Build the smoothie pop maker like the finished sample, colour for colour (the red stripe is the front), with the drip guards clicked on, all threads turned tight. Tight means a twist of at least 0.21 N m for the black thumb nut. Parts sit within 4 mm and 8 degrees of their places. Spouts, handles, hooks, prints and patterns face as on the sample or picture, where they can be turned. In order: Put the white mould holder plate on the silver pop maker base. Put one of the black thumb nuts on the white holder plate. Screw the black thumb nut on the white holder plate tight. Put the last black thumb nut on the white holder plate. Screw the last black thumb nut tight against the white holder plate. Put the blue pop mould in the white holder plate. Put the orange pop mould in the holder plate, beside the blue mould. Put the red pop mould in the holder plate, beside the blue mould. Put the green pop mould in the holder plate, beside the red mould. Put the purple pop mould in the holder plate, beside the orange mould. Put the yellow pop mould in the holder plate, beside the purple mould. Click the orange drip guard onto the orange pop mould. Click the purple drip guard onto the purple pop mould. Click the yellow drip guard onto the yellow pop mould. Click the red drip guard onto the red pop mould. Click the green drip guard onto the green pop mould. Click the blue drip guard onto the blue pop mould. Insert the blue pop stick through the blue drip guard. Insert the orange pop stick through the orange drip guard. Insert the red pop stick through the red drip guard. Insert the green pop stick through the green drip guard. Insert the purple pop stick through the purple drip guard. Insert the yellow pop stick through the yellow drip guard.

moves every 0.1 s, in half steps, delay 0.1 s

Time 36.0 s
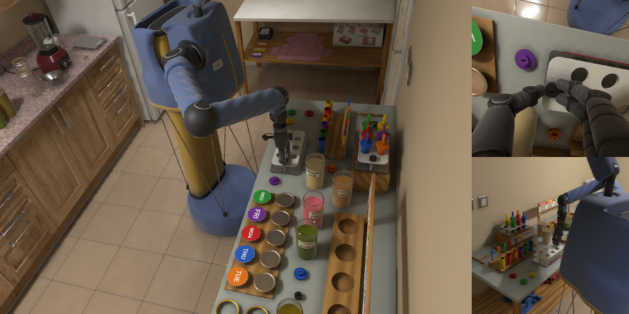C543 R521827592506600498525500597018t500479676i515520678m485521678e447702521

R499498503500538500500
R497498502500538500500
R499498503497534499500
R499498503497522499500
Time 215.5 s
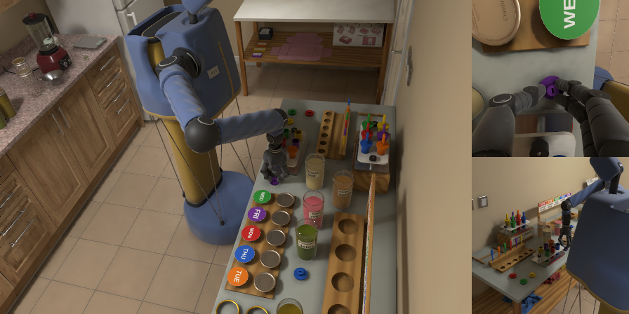C543 R509842577496600501408496540015t500480676i515518677m485517677e448707505

R499452503500502500500
R500428504500504500500
R506408513500504500500e485448505
R515398524497506499500e499434512
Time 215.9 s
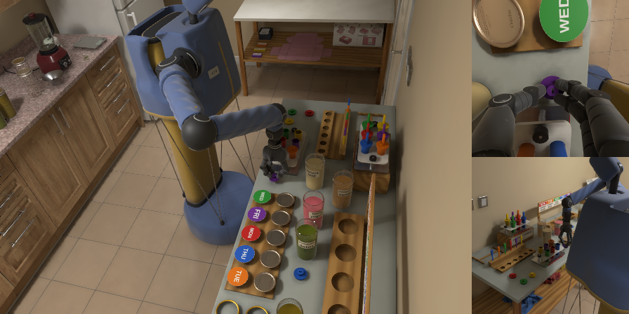C543 R509829578497600502409496542014t500480676i515518677m485517677e445699505

R528400538497506499500e517436519
R537414554500506500500e539450529
R548434569500506500500e562458536
R555452581e584466546
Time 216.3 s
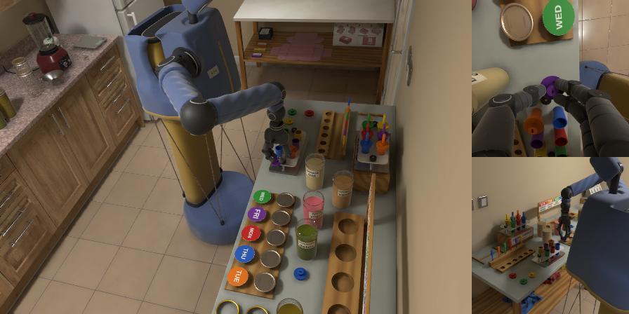C543 R515812586498600501411497545014t500480676i515518677m485517677e453686511

R561470589499504498500e594480550
R563484593499506498500e599488555
R564492594499506498500e598492557
R563492593499506498500e591494558
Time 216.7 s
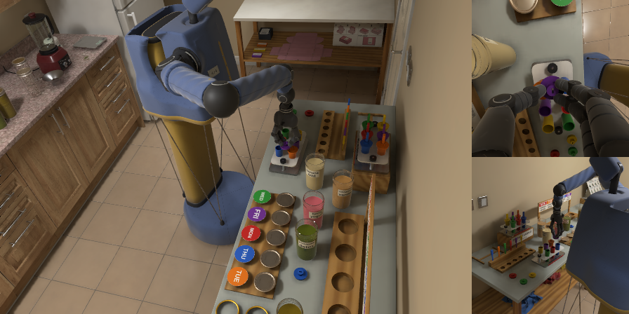C543 R528807605498600500413498549014t500480676i515518677m485517677e475681524

R554492583499506498500e578500553
R543494568e561504543
R530496548501502497500e536504528
R517498529
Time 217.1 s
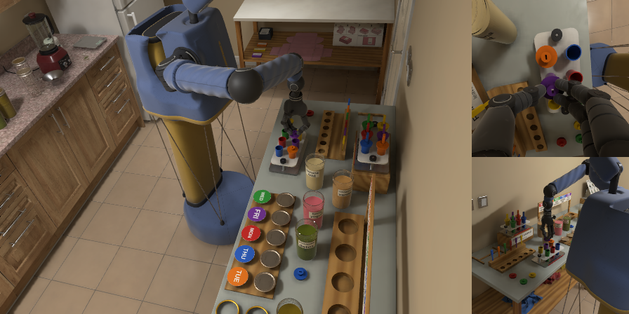C543 R539806621499600499414499552014t500480676i515518677m485517677e490681535

R508498514
hold
hold
hold
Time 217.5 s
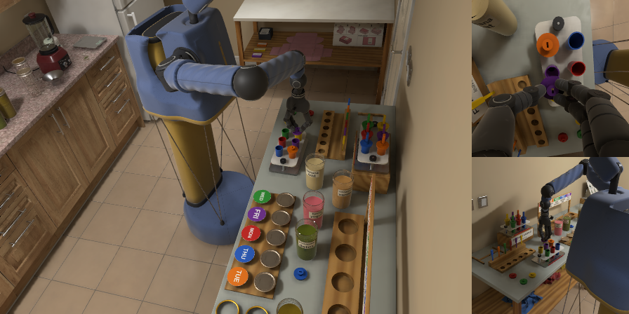C543 R541806623500600500415500552014t500480676i515518677m485517677e491681536

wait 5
R497502497
R492510492
R489522485500502500500
R486532482
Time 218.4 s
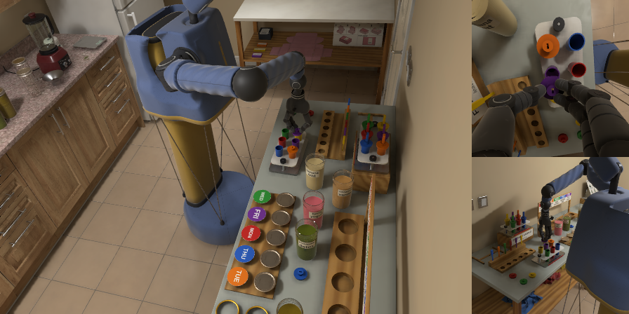C543 R540807622500600500415500552014t500480676i515518677m485517677e490683534

R489536485
R493530494
R497522499
R498516501
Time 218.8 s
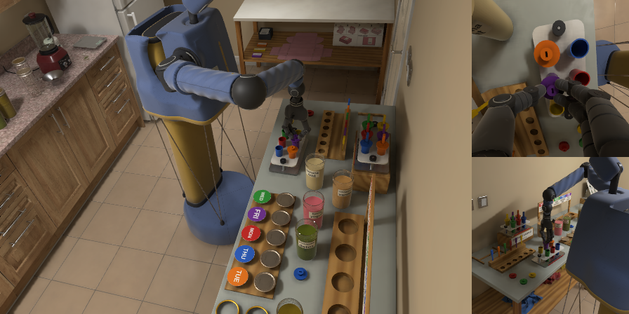C543 R538815619500600500415499553014t500480676i515518677m485517677e490688532

hold
hold
hold
R500502504500498500500
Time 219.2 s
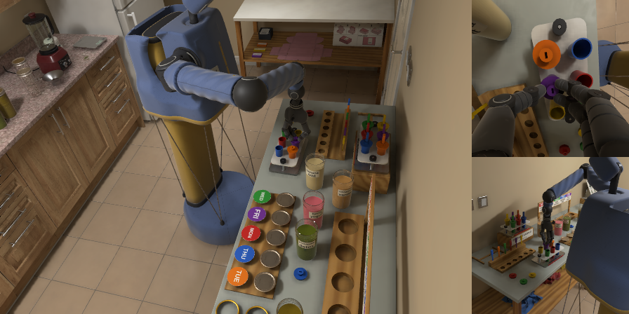C543 R538816618500600500415500553014t500480676i515517677m485517677e490689532

R500508504
R499514503e505510502
R499518503e504510500
R499524503
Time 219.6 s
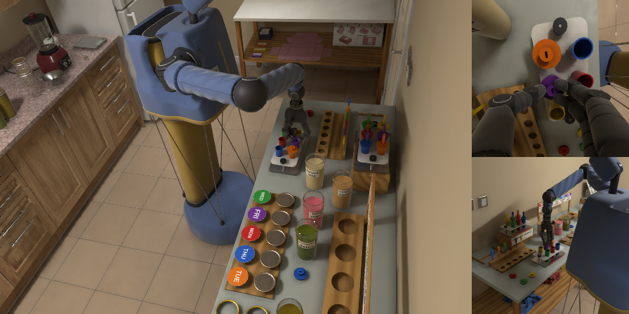C543 R538817619500600500414500552014t500480676i515516676m485516676e490689532

R499528503
hold
hold
R499518503
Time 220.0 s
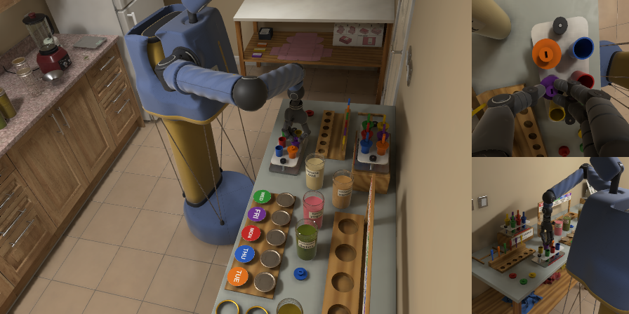C543 R538818619500600500414500552013t500479676i515515675m485515675e491689532

R499508503
R499500503
R499494503
R497492503
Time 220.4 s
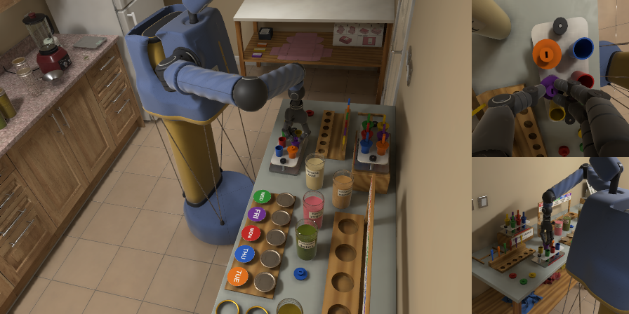C543 R538817618499600500414499552013t500480676i515516676m485516676e490689532

hold
hold
hold
R499496503t500506498i500496499m500497499
R499494503t500501500i500499500m500499500
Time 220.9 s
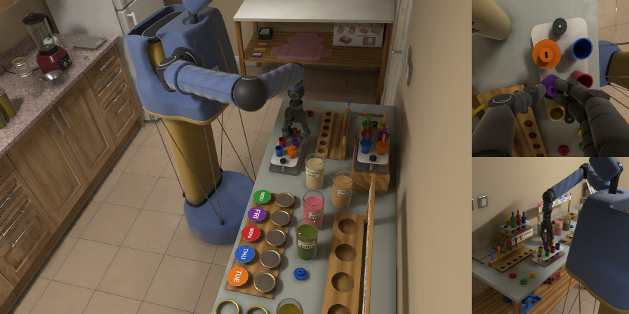C543 R538817618500600500415500552013t500480676i515516677m485516677e490689532

Rt500498500i500502500m500502500
Rt500497500i500503500m500503500
Ri500503500
Rt500498500i500503500m500503500
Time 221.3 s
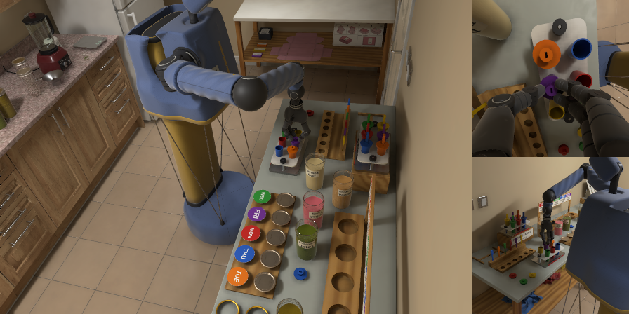C543 R538816618500600500414500552017t500478676i515518677m485518677e490688532

R499496503t500498500i500503501m500503501
R499488503i500503501m500503501
R500480504m500503501
R499476513
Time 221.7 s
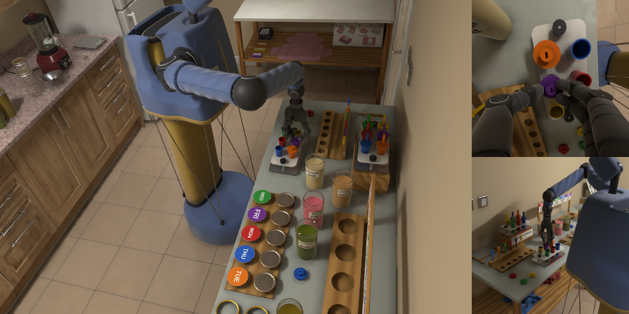C543 R538814619500600500415500552024t500476676i515522678m485522678e489687532

R499478527i500501500
R498488549
R498498571e547500543
R498508590501500502500e562506556
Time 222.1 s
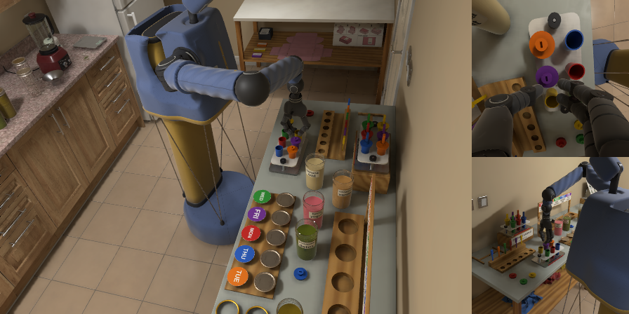C543 R538812630499600500415499552024t500476676i515522678m485522678e496685538

R499512601e568512564
R496516605501500502500e570520570
R497516606e569522572
R497518606501500502500e567522578
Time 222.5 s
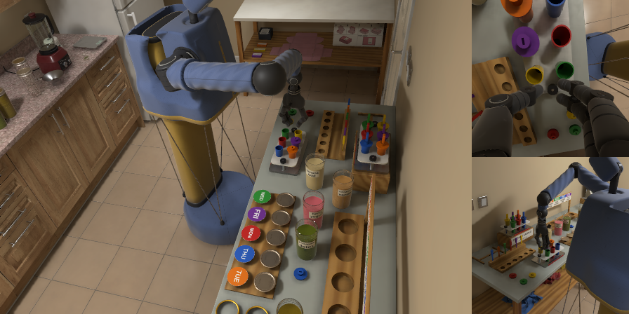C543 R537815649498600500415498552024t500476676i515522678m485522678e511688554

R495520607
R497520606503500501500
R498522604
R496530600503500501500
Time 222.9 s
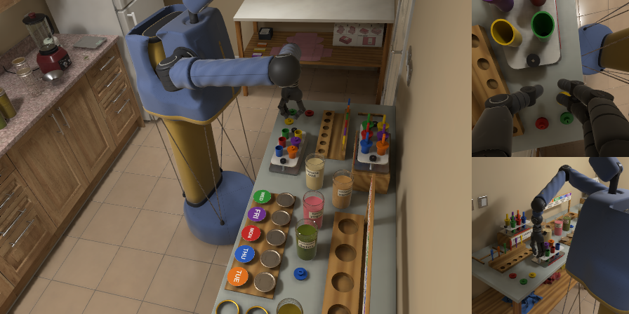C543 R537820672497600501415497552024t500476676i515522678m485522678e525693572

R496536596e548536584
R495540579
R497540558
R497534532
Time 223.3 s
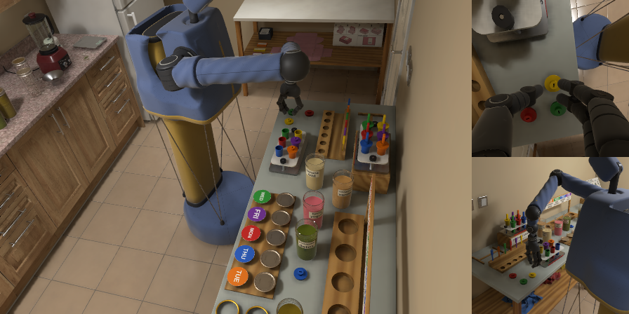C543 R536829688496600501415496552024t500476676i515522678m485523678e533701588

R498524514503500501500
hold
R498502501500500500500
hold
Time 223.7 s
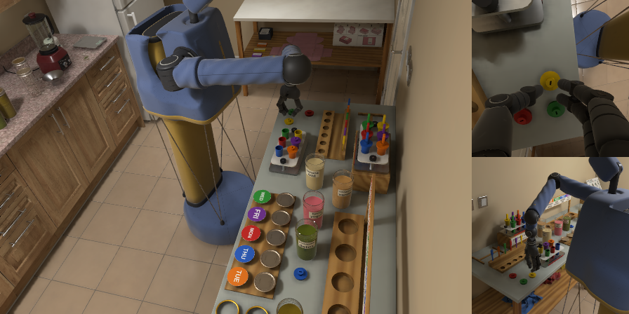C543 R536832690496600502415495552024t500476676i515522678m485523678e534704589

hold
hold
hold
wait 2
R498508501
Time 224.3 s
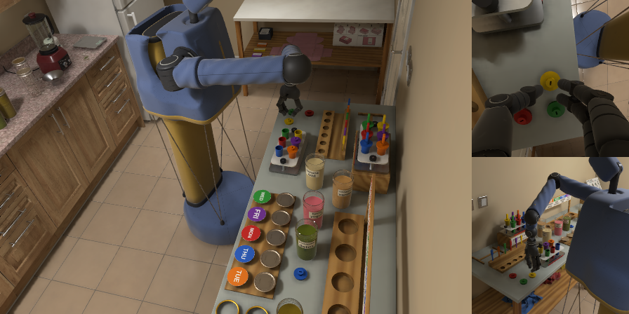C543 R536832690496600502415495552024t500476676i515522678m485523678e534704589

R500520500
R500536500
R497546499
R498540501
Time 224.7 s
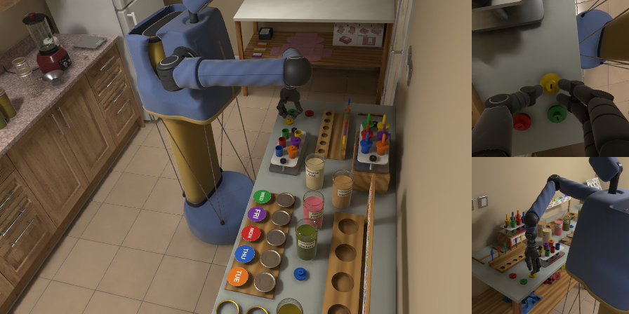C543 R536839689496600502415495552024t500476676i515522678m485523678e535710589

R498526501
R499512503
Rm500501501
Ri500501501
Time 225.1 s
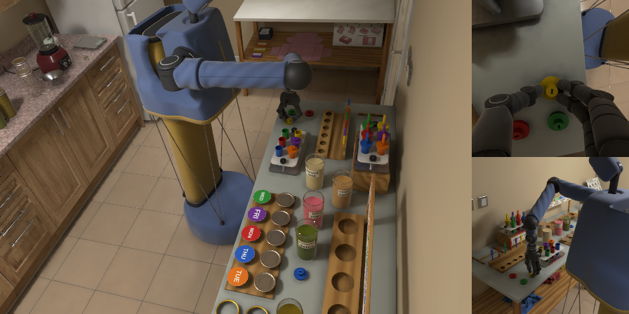C543 R536842689496600502415495552024t500476676i515522677m485522677e536712589

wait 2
Rt500504501i500496501m500497501
hold
Rt500505500m500496500
Rt500507499i500494500m500495500
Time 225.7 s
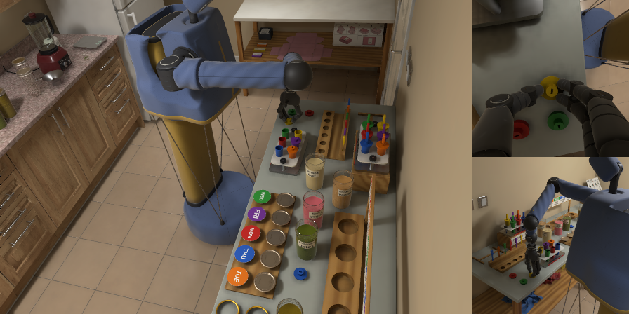C543 R536842689496600502415495552023t500476678i515522679m485522678e536712589

Rt500507499i500493499m500494499
Rt500501500m500495500
Rm500499500
Ri500494500
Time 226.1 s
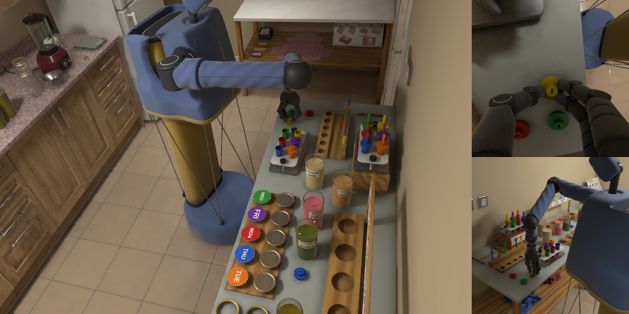C543 R536842689496600502415495552016t500479677i515518678m485518678e536712589

Rt500502499i500499500
Rt500507498i500497499m500496499
Rt500511496i500494497m500493497
Rt500514495i500491497m500490497
R499500503
R497490503
R498476496500498500500
